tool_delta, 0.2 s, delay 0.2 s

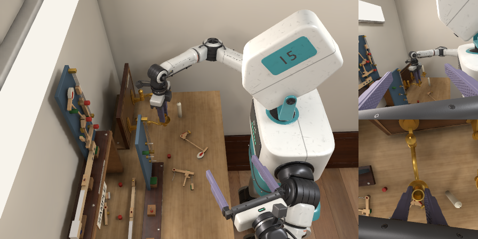R -139 1145 973, 0 100 0, 28 0 96, 28. L 99 809 492, -35 7 93, 94 5 34, 128. Base. Camera 1275, -5 77 64, 100 6 0

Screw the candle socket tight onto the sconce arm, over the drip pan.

R498501500499499602472 L500500500500500500500 B500500500
